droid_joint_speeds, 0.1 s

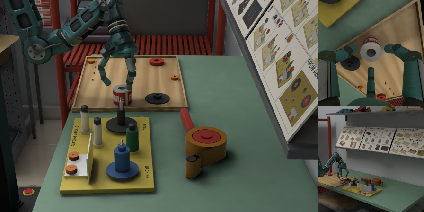R joints -23 9 121 -35 -104 -137, 423 76 84, 0 0 -100, -79 61 0, 69, tips 0 -43 152, 37 22 153, -37 21 152. Torso joints 673. Base. Camera 1012 -1202 688, -31 84 -44, 94 35 1

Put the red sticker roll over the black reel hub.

[0.00, -0.08, -0.12, 0.03, 0.16, 0.11, 0.53, 0.000, 0.000, 0.000, 0.000, 0.000, 0.000, 0.000, 0.000, 0.000, 0.000, 0.000, 0.000, 0.00]
